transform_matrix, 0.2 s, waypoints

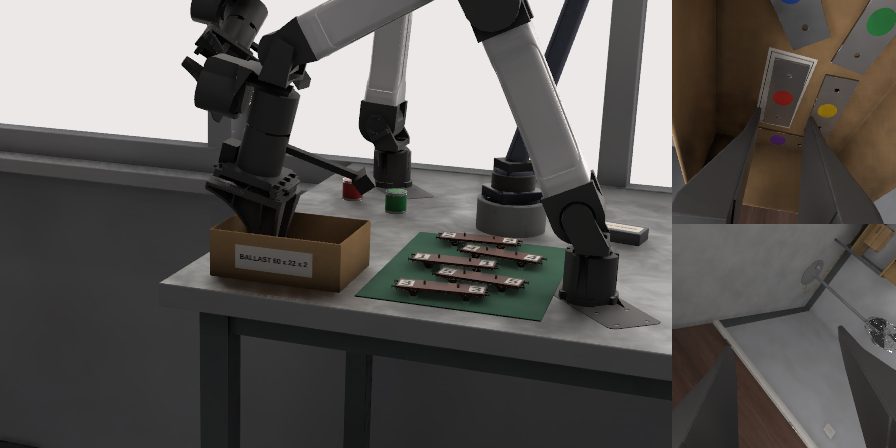R 325 -366 131, 56 53 -64, -17 83 53, 75. L 383 79 29, 18 -17 -97, 60 80 -3, 33. Camera 790 1378 434, -34 -90 -27, -94 35 2
right matrix: -0.808 -0.173 0.563 0.325 0.190 0.828 0.528 -0.366 -0.557 0.533 -0.636 0.131; gripper: 0.075
left matrix: -0.780 0.600 0.178 0.383 0.576 0.799 -0.170 0.079 -0.245 -0.030 -0.969 0.029; gripper: 0.033

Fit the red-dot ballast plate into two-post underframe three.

left matrix: -0.776 0.599 0.199 0.379 0.578 0.801 -0.158 0.079 -0.254 -0.008 -0.967 0.021
